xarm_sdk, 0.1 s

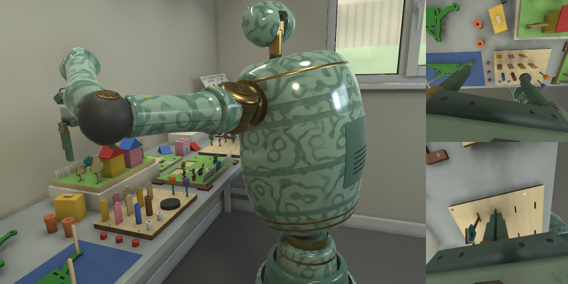R 569 -432 30, 0 0 -100, -97 -26 0, 2. L 404 439 207, 0 0 -100, 0 -100 0, 110. Base. Camera -338 862 420, 61 -75 -25, -79 -62 -5
right.set_servo_cartesian([568.6, -432.2, 29.9, -179.9, 0.1, -74.9])
right.set_gripper_position(18)
left.set_servo_cartesian([403.9, 439.3, 207.1, -180.0, -0.2, 0.0])
left.set_gripper_position(850)
base.move(0.0, 0.0, 0.0)

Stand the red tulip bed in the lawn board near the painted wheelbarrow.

right.set_servo_cartesian([568.8, -432.2, 31.6, -179.9, 0.1, -74.9])
right.set_gripper_position(3)
